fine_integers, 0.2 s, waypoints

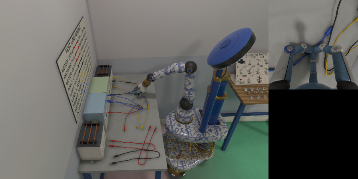R 470 -165 7, 48 -19 -85, 7 -96 26, 0, tips 0 -8 133, 7 4 133, -7 4 133. Base. Camera 474 1165 1134, 1 -78 -63, -100 1 -3
47042,-16512,651,28125,1949,7149,7,0,-783,13306,692,416,13342,-699,429,13349,0,0,0

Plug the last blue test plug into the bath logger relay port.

47042,-16509,531,28093,1919,7168,0,0,-18,12814,-315,-184,12600,309,-174,12604,-16,0,0
